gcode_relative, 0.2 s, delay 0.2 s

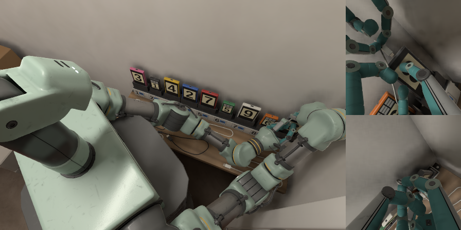R 677 -176 1042, 58 27 -77, -66 -40 -64, 12, tips 0 27 99, 7 1 140, -8 1 140. L 649 -177 974, 98 -17 9, -14 -95 -27, 9, tips 0 0 147, 16 -9 109, -16 -10 108. Base. Camera 114 -201 1705, 25 41 -88, 80 -59 -5

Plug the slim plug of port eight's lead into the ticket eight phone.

T1 G91 G1 X-0.8 Y0.1 Z-2.9 A0.0 B0.0 C0.0 S0.0
T2 G91 G1 X0.0 Y0.0 Z0.0 A0.0 B0.0 C0.0 S9.8
T2 M100 (middle) -0.6 0.0 1.1
